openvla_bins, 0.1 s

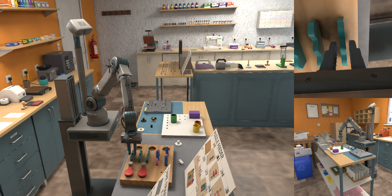R -83 312 1337, 4 94 35, -99 -2 14, 20. Base. Camera 814, -4 -94 -34

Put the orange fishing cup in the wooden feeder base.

134 113 130 125 123 126 47 128 128 128
